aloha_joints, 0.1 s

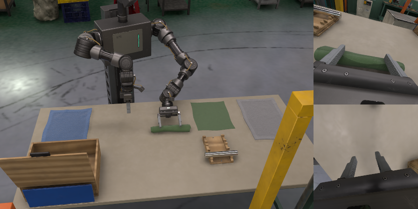R joints 114 18 -119 93 -68 12 93, 593 -188 117, 17 -6 -98, 92 -34 18, 51. L joints 63 16 -86 78 7 -43 -107, 756 10 43, 90 -32 -31, -34 -94 -1, 109. Torso joints 641. Base. Camera 1891 -648 1259, -70 35 -63, 43 90 1
[1.101, 0.275, -1.506, 1.358, 0.130, -0.746, -1.874, 0.99, 1.997, 0.323, -2.079, 1.630, -1.191, 0.205, 1.626, 0.46, 0.641, 0.000, 0.000, 0.000]

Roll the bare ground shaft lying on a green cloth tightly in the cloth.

[1.094, 0.290, -1.518, 1.403, 0.145, -0.777, -1.886, 0.99, 1.996, 0.321, -2.080, 1.627, -1.191, 0.207, 1.624, 0.46, 0.641, 0.008, 0.000, 0.000]
